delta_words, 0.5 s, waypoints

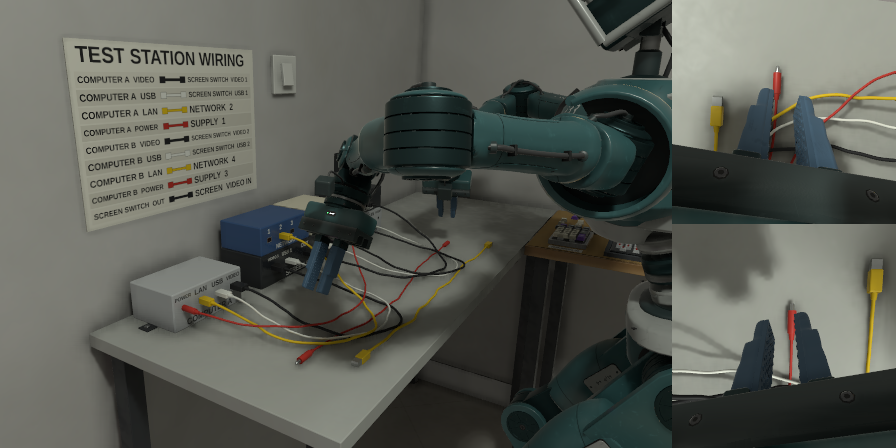R 281 325 1267, 16 87 47, 95 0 -31, 19. L -26 305 739, -32 86 -39, -77 1 64, 19. Base. Camera 420, 0 27 96, 100 -1 0

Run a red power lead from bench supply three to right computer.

R right 5 down 40 away 7 cw 9 L left 7 down 59 near 18 ccw 9 B500500500
